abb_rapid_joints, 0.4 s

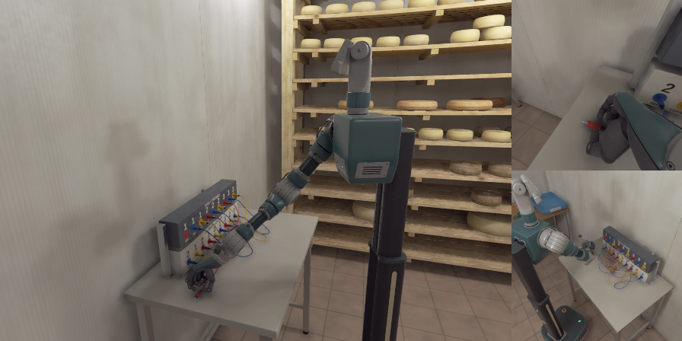R joints 37 6 -65 54 -1 -37 97, 624 84 13, 15 44 -88, 95 -32 0, 13, tips 17 27 106, 18 67 108, 6 44 74, -10 41 66, -21 39 60. Torso joints 866. Base. Camera 411 1027 733, -1 -96 -27, -100 1 -2
MoveAbsJ [36.5,5.9,-64.8,54.0,-1.5,-36.6,97.3], vmax, fine, tool0;
g_MoveTo 12.8;
Set_thumb [17.1,27.3,106.1];
Set_index [17.6,66.7,108.1];
Set_middle [6.2,43.5,74.3];
Set_ring [-10.1,40.5,66.3];
Set_little [-21.1,39.4,59.5];
Set_torso [866.2];
Set_base [0.0,0.0,0.0];

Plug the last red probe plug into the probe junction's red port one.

MoveAbsJ [37.2,3.3,-64.9,46.7,-0.8,-32.1,96.4], vmax, fine, tool0;
g_MoveTo 13.1;
Set_thumb [17.0,27.1,106.1];
Set_index [17.6,65.8,108.1];
Set_middle [6.2,43.3,73.6];
Set_little [-21.7,39.3,59.0];
Set_base [-0.1,0.0,0.0];
